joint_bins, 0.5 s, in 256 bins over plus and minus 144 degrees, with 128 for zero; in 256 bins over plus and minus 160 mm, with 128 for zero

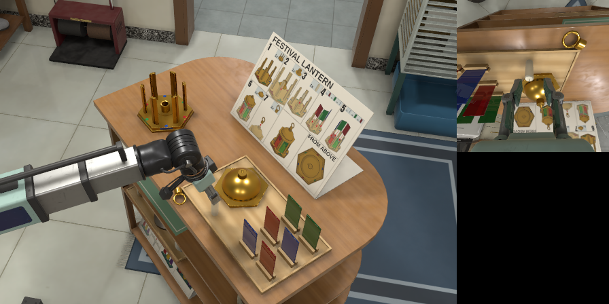R joints 63 97 92 92 6 -79 -17, 394 -619 923, 23 -22 -95, 71 70 1, 41. Torso joints 574. Camera -423 -776 2028, 66 9 -75, 16 -99 2

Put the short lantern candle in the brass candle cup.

128 128 128 128 128 128 128 108 128
